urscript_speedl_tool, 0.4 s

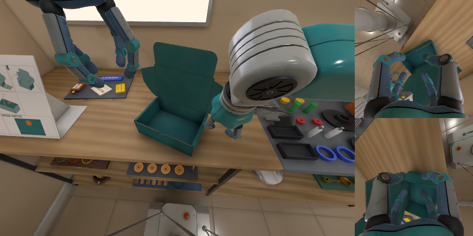R 126 256 208, 15 92 36, -92 26 -29, 45, tips 0 -29 123, 29 0 123, 0 29 123, -29 0 123. L -109 92 184, 1 100 0, -98 1 19, 50, tips 0 32 123, 31 0 123, 0 -31 123, -32 0 123. Base. Head 4 49. Camera 1220, 0 76 65, 100 0 0

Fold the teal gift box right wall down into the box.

speedl(in_tool([-0.030, 0.109, 0.128, 0.16, -0.21, 0.01]), a=5) # right
rq_move(164) # right
set_thumb([0.000, 0.000, 0.000]) # right
set_index([0.000, 0.000, 0.000]) # right
set_middle([0.000, 0.000, 0.000]) # right
set_ring([0.000, 0.000, 0.000]) # right
speedl(in_tool([0.000, 0.000, 0.000, 0.00, 0.00, 0.00]), a=5) # left
rq_move(154) # left
set_thumb([0.000, 0.000, 0.000]) # left
set_index([0.000, 0.000, 0.000]) # left
set_middle([0.000, 0.000, 0.000]) # left
set_ring([0.000, 0.000, 0.000]) # left
set_base([0.000, 0.000, 0.000])
set_head([0.00, 0.00])
